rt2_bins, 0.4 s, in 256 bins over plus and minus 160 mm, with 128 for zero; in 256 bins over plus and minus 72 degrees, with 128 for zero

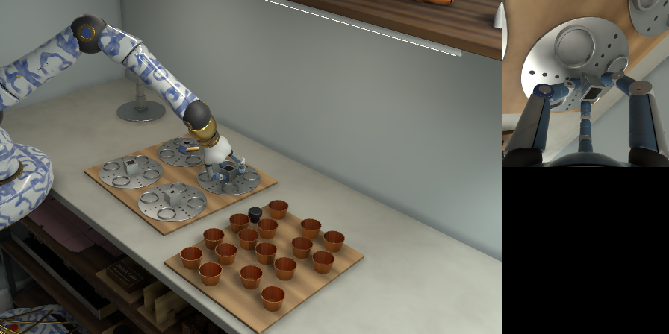R 576 -349 35, 48 4 -88, 87 7 48, 43, tips 0 -17 147, 31 17 147, -31 18 147. Base. Camera -453 -1412 917, 63 59 -50, 70 -71 4

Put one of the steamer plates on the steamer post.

0 128 128 128 128 128 128 203 128 126 127 120 123 127 137 123 128 128 128 128
